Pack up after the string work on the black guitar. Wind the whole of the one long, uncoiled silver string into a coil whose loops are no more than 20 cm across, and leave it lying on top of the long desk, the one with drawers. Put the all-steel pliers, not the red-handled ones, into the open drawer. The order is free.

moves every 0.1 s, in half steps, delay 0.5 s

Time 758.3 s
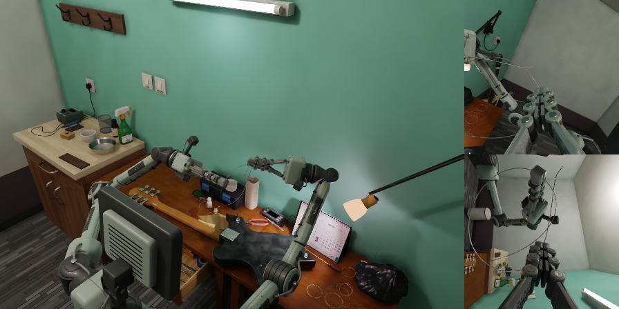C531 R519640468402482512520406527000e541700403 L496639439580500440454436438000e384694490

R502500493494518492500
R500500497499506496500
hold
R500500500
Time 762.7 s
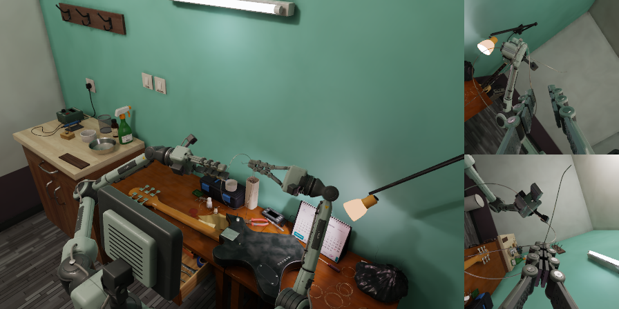C531 R520640465409487540530413539000e550713392 L496638453591496458485404475026e371688487

hold
hold
hold
hold
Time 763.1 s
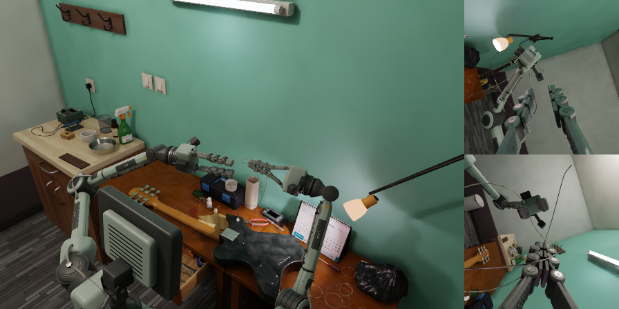C531 R520640465409487540530413539000e550713392 L499637456594498467496400495026e369682485

hold
hold
hold
hold
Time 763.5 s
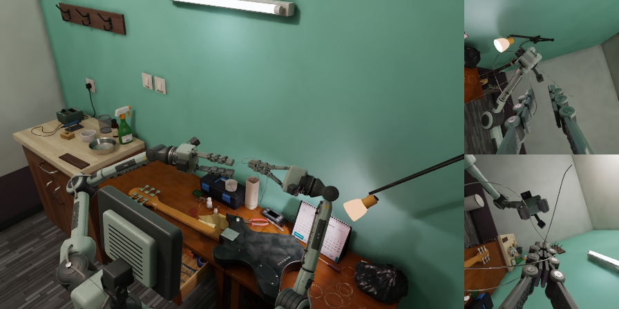C531 R520640465409487540530413539000e550713392 L499637457594498467496400495026e369682485

hold
hold
hold
hold
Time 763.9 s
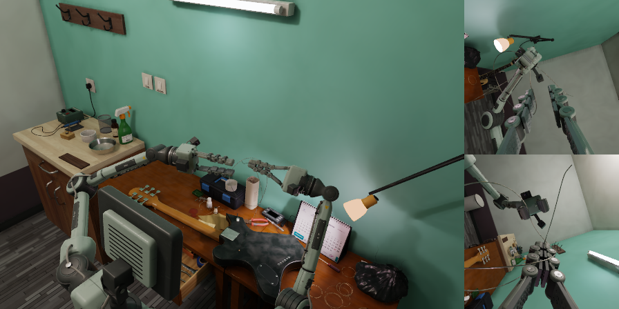C531 R520640465409487540530413539000e550713392 L499637457594498467496400495026e369682485

hold
hold
hold
hold
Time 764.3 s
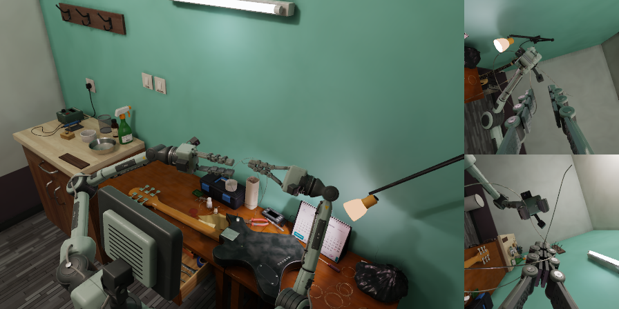C531 R520640465409487540530413539000e550713392 L499637457594498467496400495026e369682485

R498498501502500496500 L500486500501502504524
R495494504504498492500 L500474497503504508500
R494490505506496488500 L500476497507506510500
R490488507511494484500 L502486499510506513500
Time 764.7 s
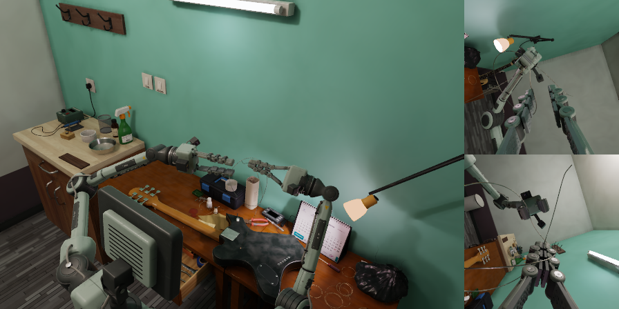C531 R520640465409487540530413539000e550713392 L499637457594498467496400495026e369682485

R490484510513494480500 L503488500510506517500
R490478510514496475500 L503486500514508519500
R489474508515498474500 L502486499514508519500
R490474510515500474500 L502486496514508519500
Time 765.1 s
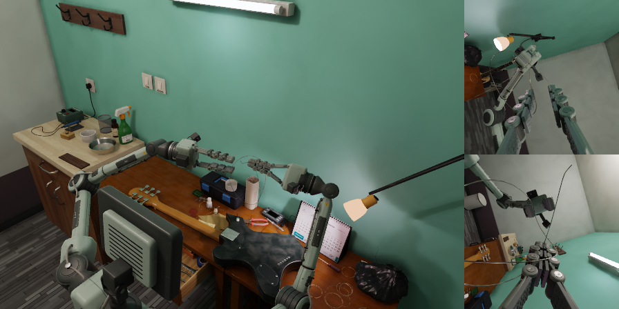C531 R520639466408491538524410537000e549709393 L499633456593503465500400492030e372679485

R492474509514502472500 L503486498517508520500
R493470508513506470500 L503486498517508520500
R493468508514508472500 L503486498517506520500
R495468506514510472500 L503486498517506520500
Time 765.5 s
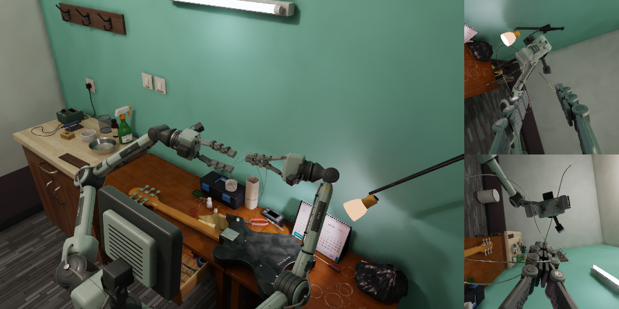C531 R517634468406503534507404527000e547695397 L500630456590520460513403482050e379672485

R496466505511514472500 L503486498518506517500
R498464504510516473500 L503488498518506517500
R500468503509514476500 L500488497516506515500
R501472502507514480500 L503490498515504514500
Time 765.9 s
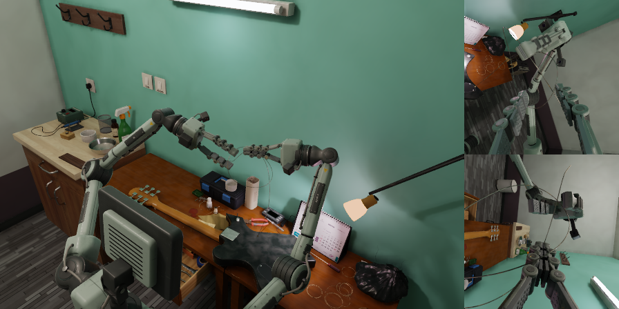C531 R516628470409519538487402517000e544680397 L500627456583538459526409468050e388662483

R501480502505512486500 L503494498511502512500
R500486500506508491500 L502496499508502507500
hold
R501498502
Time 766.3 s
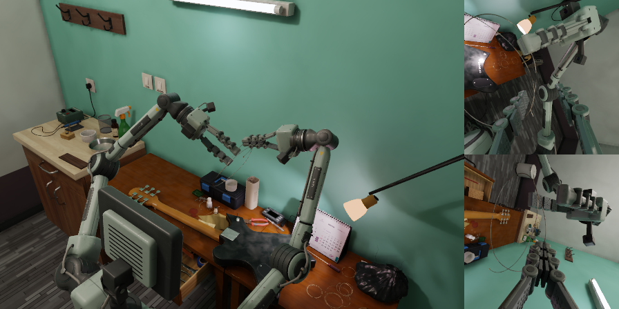C531 R515621471419533548468406512000e542668394 L501624455575554461536418455050e396653478

hold
hold
hold
hold
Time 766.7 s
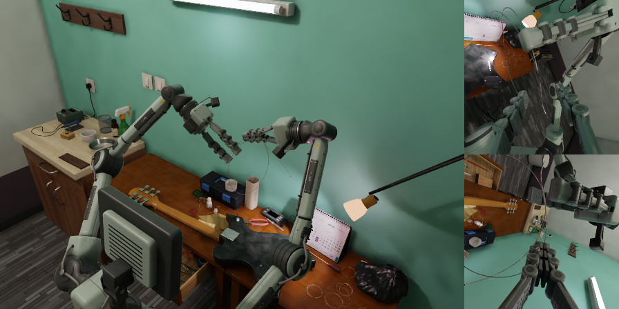C531 R515618471425538554461408511000e541664392 L501623455571560463539423450050e400649476

hold
hold
hold
hold
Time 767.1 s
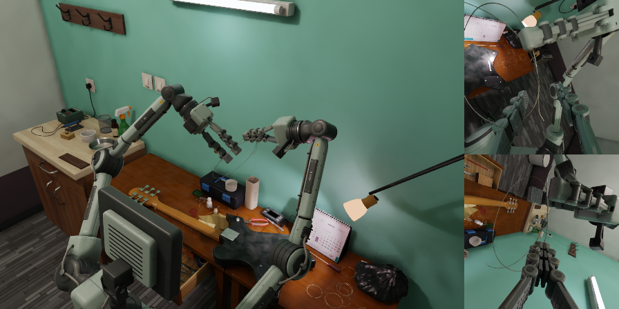C531 R515617471425538554462408511000e541664392 L501623455571560463539423450050e400649476

hold
hold
hold
hold
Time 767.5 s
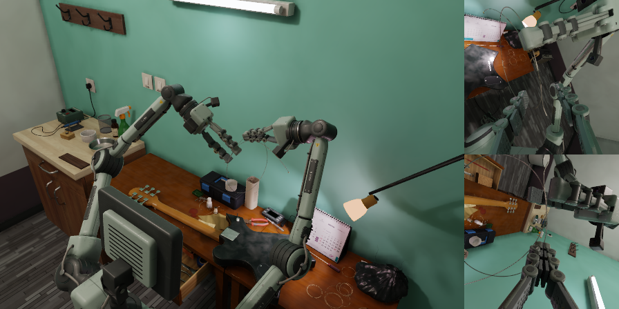C531 R515618471425538554462408511000e541664392 L501624455571560463539423450050e400649476

hold
hold
hold
hold
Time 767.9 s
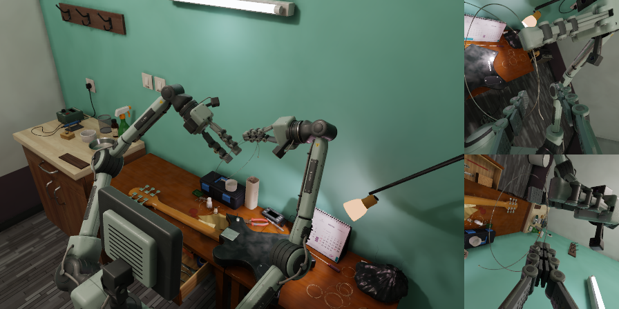C531 R515618471425538554462408511000e541664392 L501624455571560463539423450050e400649476

hold
hold
hold
hold
